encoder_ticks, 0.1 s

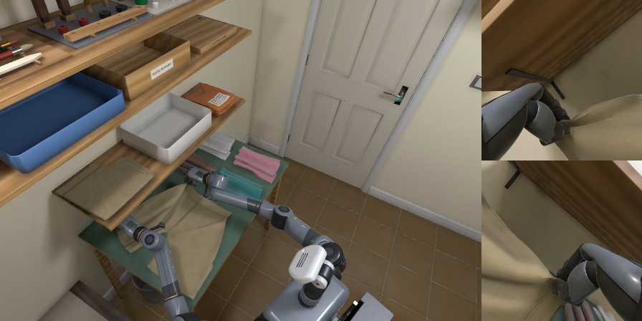R joints 70 25 -55 43 38 -18 32, 890 -99 120, 55 17 -82, 78 25 58, 0, tips 17 30 123, 23 46 123, 6 48 125, -13 48 121. L joints 46 30 -23 68 -26 -42 66, 838 293 177, 71 22 -67, -63 -21 -74, 0, tips 15 -31 123, 23 -46 123, 6 -46 124, -13 -48 121. Torso joints 489. Base. Camera -33 474 1365, 48 -51 -71, -68 -73 7
2845,2337,1425,2540,2475,1839,2417,0,17,30,123,23,46,123,6,48,125,-13,48,121,2573,2384,1785,2819,1757,1570,2805,0,15,-31,123,23,-46,123,6,-46,124,-13,-48,121,489,0,0,2048

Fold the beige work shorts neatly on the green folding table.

2860,2327,1414,2512,2501,1849,2400,0,21,62,110,22,29,115,6,38,119,-13,48,121,2581,2380,1784,2803,1753,1577,2809,0,21,-63,109,22,-29,115,6,-38,119,-13,-48,120,489,-4,0,2048
